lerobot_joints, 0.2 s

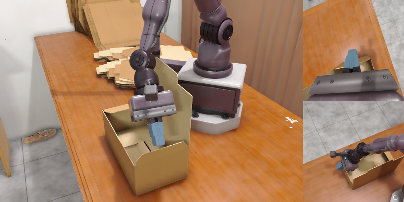R joints 29 28 11 121 74 28 56, 413 -46 931, 50 37 -78, 60 -80 0, 0. Camera 881 120 1332, -80 -31 -52, -35 94 -2
{"j1.pos": 29.0, "j2.pos": 28.5, "j3.pos": 10.9, "j4.pos": 121.1, "j5.pos": 74.0, "j6.pos": 27.6, "j7.pos": 56.3, "grip.pos": 0}

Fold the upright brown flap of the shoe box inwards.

{"j1.pos": 29.7, "j2.pos": 30.7, "j3.pos": 12.3, "j4.pos": 121.3, "j5.pos": 77.7, "j6.pos": 26.0, "j7.pos": 51.9, "grip.pos": 0}
